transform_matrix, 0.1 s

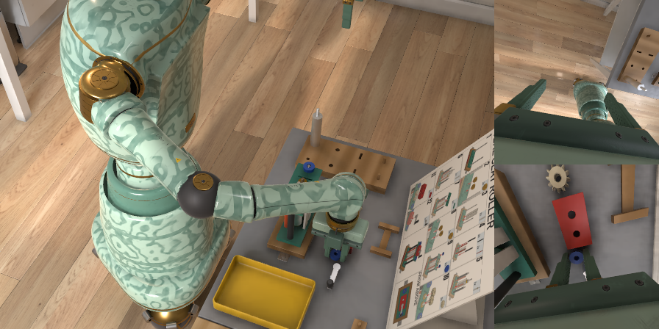R 628 -247 18, 0 -2 -100, 100 -2 0, 24. L 490 296 270, 0 0 -100, 0 -100 0, 110. Base. Camera 769 -1088 1280, -25 61 -75, 93 37 -2
right matrix: 0.019 1.000 -0.002 0.628 1.000 -0.019 -0.020 -0.247 -0.020 -0.002 -1.000 0.018; gripper: 0.024
left matrix: 1.000 0.000 0.002 0.490 0.000 -1.000 -0.004 0.296 0.002 0.004 -1.000 0.270; gripper: 0.110
base: 0.000 0.000 0.000

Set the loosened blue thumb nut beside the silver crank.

right matrix: 0.016 1.000 0.000 0.627 1.000 -0.016 -0.019 -0.248 -0.019 0.000 -1.000 0.014; gripper: 0.015
left matrix: 1.000 0.000 0.002 0.489 0.000 -1.000 -0.004 0.296 0.002 0.004 -1.000 0.270
